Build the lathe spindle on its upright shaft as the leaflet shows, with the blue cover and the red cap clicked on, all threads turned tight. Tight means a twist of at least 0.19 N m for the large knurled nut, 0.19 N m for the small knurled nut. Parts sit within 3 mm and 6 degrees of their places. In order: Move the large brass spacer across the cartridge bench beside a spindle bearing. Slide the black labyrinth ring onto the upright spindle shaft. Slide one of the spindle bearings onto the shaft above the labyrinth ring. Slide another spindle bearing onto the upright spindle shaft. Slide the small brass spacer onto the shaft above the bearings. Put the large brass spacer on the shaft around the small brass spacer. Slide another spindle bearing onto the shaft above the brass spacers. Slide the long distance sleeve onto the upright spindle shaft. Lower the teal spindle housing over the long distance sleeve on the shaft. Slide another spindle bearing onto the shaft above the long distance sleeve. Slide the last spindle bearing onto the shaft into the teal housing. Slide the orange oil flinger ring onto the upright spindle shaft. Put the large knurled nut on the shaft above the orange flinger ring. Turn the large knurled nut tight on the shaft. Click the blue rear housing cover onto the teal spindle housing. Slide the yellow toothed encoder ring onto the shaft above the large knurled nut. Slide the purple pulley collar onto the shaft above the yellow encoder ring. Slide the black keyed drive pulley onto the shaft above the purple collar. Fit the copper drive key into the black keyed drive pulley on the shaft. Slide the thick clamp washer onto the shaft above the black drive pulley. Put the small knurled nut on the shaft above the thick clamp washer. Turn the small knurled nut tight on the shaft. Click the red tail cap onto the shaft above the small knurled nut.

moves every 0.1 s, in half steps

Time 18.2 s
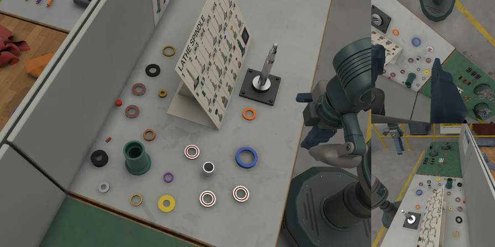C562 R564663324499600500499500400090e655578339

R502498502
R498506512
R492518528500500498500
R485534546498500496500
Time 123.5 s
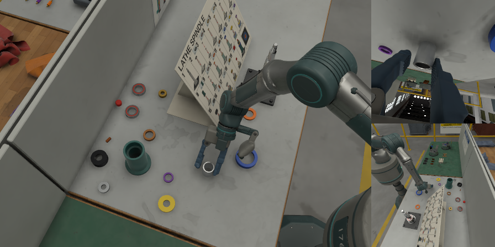C562 R521769344478575438594500466048e568638351

R501504497
hold
hold
R504498499500500500482
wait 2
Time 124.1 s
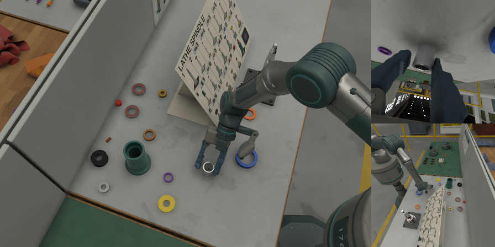C562 R522770344478575438594499465048e568639351

R501496497
hold
hold
hold
hold
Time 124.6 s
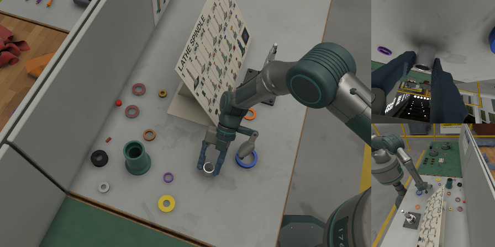C562 R521770344478575438594499465039e568639351

R502476499
R504452505
R512432521500504500500
R524426540500510500500
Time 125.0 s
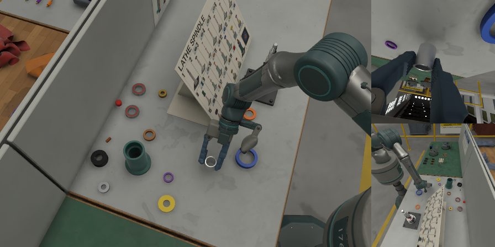C562 R523760347476576439593499463039e570631351

R535424559500514500500
R542424571497516499500
R544426579497516499500
R546428580499516498500
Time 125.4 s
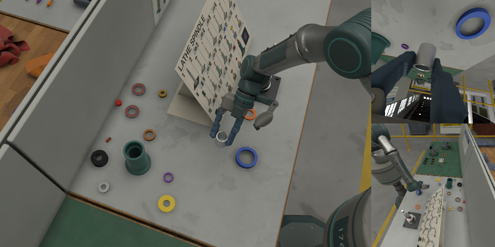C562 R531746361470575441588499453039e582620355

R547430579499516498500
R546430579500518500500
R546430580500518500500
R549432578500518500500
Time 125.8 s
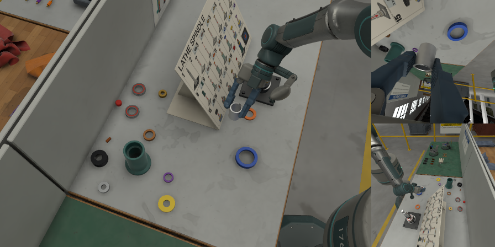C562 R542729381462575446580498441039e594612359

R550434580500518500500
R549434581500518500500
R551434581500518500500
R552436580501520499500
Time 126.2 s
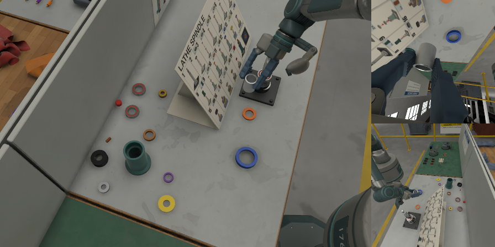C562 R553716399455575452571497430039e605607362

R552438581501520501500
R552440583501520501500
R555444584502520501500
R555446583502520501500
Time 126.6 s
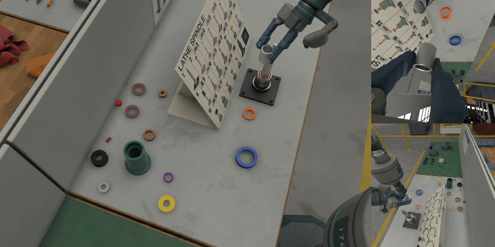C562 R565703418448575460560498420039e616606364

R551454576502520501500
R545466566503518502500
R532494543503512502500
R519516523502508501500
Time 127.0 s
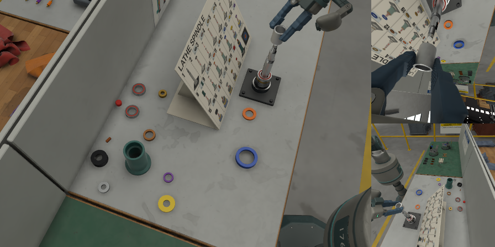C562 R573700431443575467550500414039e623610367

R508516509
hold
hold
R503496495
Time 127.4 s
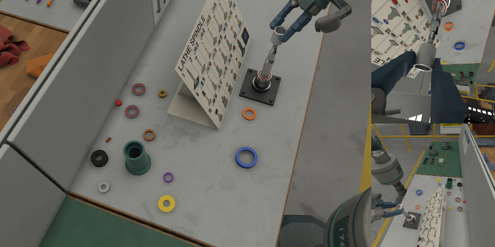C562 R573701432443576467549500413039e623611368

R502500496
R504514497
R504530497
R505548498
